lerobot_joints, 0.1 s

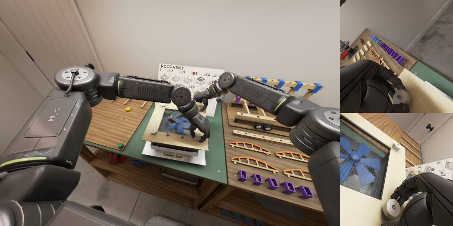R joints 93 18 -96 60 118 -57 -40, 624 -5 146, 0 0 -100, 26 97 0, 35, tips 13 16 104, 20 64 105, 5 63 105, -8 34 54, -18 33 49. L joints 102 30 -105 105 120 -48 -39, 431 -18 148, 0 0 -100, 19 98 0, 15, tips 13 -24 104, 21 -52 105, 4 -51 104, -9 -36 47, -18 -35 43. Torso joints 726. Base. Camera 136 21 542, 71 19 -68, 26 -97 0
{"right_j1.pos": 92.8, "right_j2.pos": 17.6, "right_j3.pos": -95.9, "right_j4.pos": 59.9, "right_j5.pos": 117.8, "right_j6.pos": -56.6, "right_j7.pos": -40.3, "right_grip.pos": 43, "right_thumb_x.pos": 13.1, "right_thumb_y.pos": 16.0, "right_thumb_z.pos": 104.4, "right_index_x.pos": 19.8, "right_index_y.pos": 63.8, "right_index_z.pos": 105.0, "right_middle_x.pos": 4.9, "right_middle_y.pos": 63.0, "right_middle_z.pos": 105.4, "right_ring_x.pos": -8.0, "right_ring_y.pos": 34.2, "right_ring_z.pos": 54.2, "right_little_x.pos": -17.9, "right_little_y.pos": 33.2, "right_little_z.pos": 48.7, "left_j1.pos": 101.9, "left_j2.pos": 30.4, "left_j3.pos": -104.6, "left_j4.pos": 105.2, "left_j5.pos": 120.3, "left_j6.pos": -47.6, "left_j7.pos": -38.7, "left_grip.pos": 19, "left_thumb_x.pos": 12.8, "left_thumb_y.pos": -24.0, "left_thumb_z.pos": 103.7, "left_index_x.pos": 21.5, "left_index_y.pos": -52.0, "left_index_z.pos": 105.4, "left_middle_x.pos": 3.8, "left_middle_y.pos": -51.0, "left_middle_z.pos": 104.5, "left_ring_x.pos": -8.6, "left_ring_y.pos": -36.2, "left_ring_z.pos": 47.1, "left_little_x.pos": -18.4, "left_little_y.pos": -35.4, "left_little_z.pos": 42.8, "t1.pos": 725.8, "forward.pos": 0.0, "left.pos": 0.0, "turn_left.pos": 0.0}

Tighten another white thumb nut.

{"right_j1.pos": 92.8, "right_j2.pos": 17.6, "right_j3.pos": -95.9, "right_j4.pos": 59.9, "right_j5.pos": 117.8, "right_j6.pos": -56.5, "right_j7.pos": -40.3, "right_grip.pos": 46, "right_thumb_x.pos": 13.1, "right_thumb_y.pos": 14.0, "right_thumb_z.pos": 104.4, "right_index_x.pos": 19.8, "right_index_y.pos": 64.8, "right_index_z.pos": 105.0, "right_middle_x.pos": 4.9, "right_middle_y.pos": 65.0, "right_middle_z.pos": 105.4, "right_ring_x.pos": -8.0, "right_ring_y.pos": 34.2, "right_ring_z.pos": 54.3, "right_little_x.pos": -17.9, "right_little_y.pos": 33.2, "right_little_z.pos": 49.7, "left_j1.pos": 102.4, "left_j2.pos": 30.8, "left_j3.pos": -105.3, "left_j4.pos": 106.0, "left_j5.pos": 119.3, "left_j6.pos": -46.2, "left_j7.pos": -36.2, "left_grip.pos": 2, "left_thumb_x.pos": 12.8, "left_thumb_y.pos": -27.0, "left_thumb_z.pos": 102.7, "left_index_x.pos": 20.5, "left_index_y.pos": -50.0, "left_index_z.pos": 104.4, "left_middle_x.pos": 3.8, "left_middle_y.pos": -50.0, "left_middle_z.pos": 103.5, "left_ring_x.pos": -8.9, "left_ring_y.pos": -35.6, "left_ring_z.pos": 46.7, "left_little_x.pos": -18.1, "left_little_y.pos": -35.4, "left_little_z.pos": 42.8, "t1.pos": 725.9, "forward.pos": 0.0, "left.pos": 0.0, "turn_left.pos": 0.0}
